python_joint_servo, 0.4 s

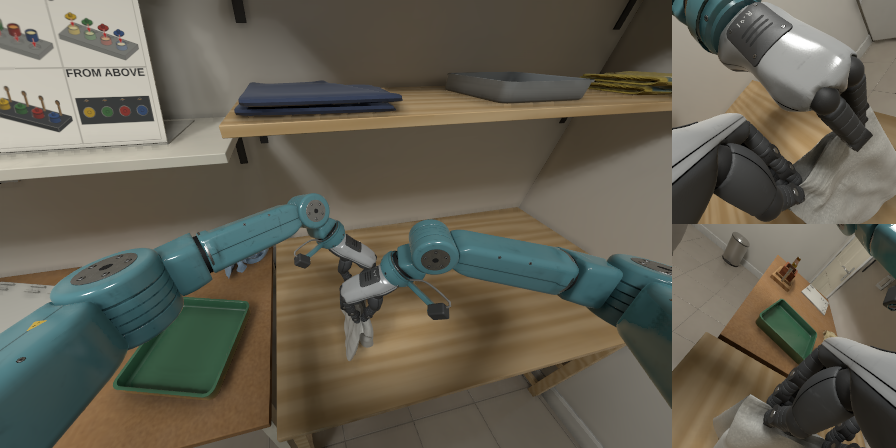R joints 65 54 -70 125 77 -58 -9, 383 -115 189, 0 1 -100, 26 96 1, 0, tips 15 34 125, 21 48 125, 6 48 126. L joints 84 -3 -85 59 105 -62 -52, 466 -138 190, 0 -2 -100, 27 96 -2, 0, tips 15 -33 124, 21 -45 124, 5 -43 124. Torso joints 324. Base. Head -12 38. Camera 147 -18 632, 77 -16 -62, -21 -98 0
right.servo_j([1.128, 0.935, -1.215, 2.178, 1.346, -1.015, -0.158])
right.gripper.move(0.000)
right.move_thumb(0.015, 0.034, 0.125)
right.move_index(0.021, 0.048, 0.125)
right.move_middle(0.006, 0.048, 0.126)
left.servo_j([1.458, -0.060, -1.481, 1.022, 1.828, -1.082, -0.899])
left.gripper.move(0.000)
left.move_thumb(0.015, -0.033, 0.124)
left.move_index(0.021, -0.045, 0.124)
left.move_middle(0.005, -0.043, 0.124)
torso.move(0.324)
base.move(0.000, 0.000, 0.000)
head.move(-0.209, 0.664)

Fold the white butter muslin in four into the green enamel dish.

right.servo_j([1.181, 0.864, -1.200, 2.096, 1.372, -1.066, -0.150])
right.move_thumb(0.019, 0.068, 0.110)
right.move_index(0.019, 0.028, 0.115)
right.move_middle(0.005, 0.037, 0.119)
left.servo_j([1.493, -0.112, -1.452, 0.861, 1.872, -1.165, -1.013])
left.move_thumb(0.018, -0.060, 0.113)
left.move_index(0.018, -0.028, 0.115)
left.move_middle(0.005, -0.037, 0.120)
head.move(-0.212, 0.664)
